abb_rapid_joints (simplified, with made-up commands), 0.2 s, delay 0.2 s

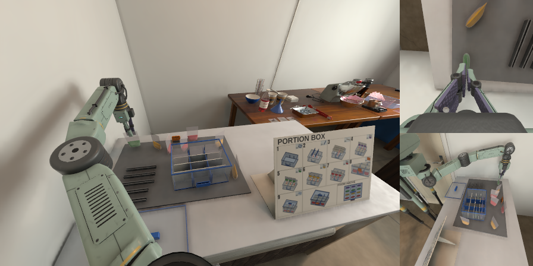R joints -33 102 86 43 -95 -101 85, 895 125 119, 0 1 -100, -99 12 0, 2. Torso joints 619. Base. Camera 238 -29 543, 75 -27 -60, -34 -94 0
MoveAbsJ [-32.5,101.5,85.7,43.3,-94.5,-101.1,85.1], v10, fine, tool0;
g_MoveTo 1.7;
Set_torso [618.9];
Set_base [0.0,0.0,0.0];

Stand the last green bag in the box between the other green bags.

MoveAbsJ [-28.4,108.3,83.2,36.0,-95.3,-108.4,87.9], v300, fine, tool0;
g_MoveTo 1.8;
Set_torso [617.8];
Set_base [-0.1,-0.1,0.0];
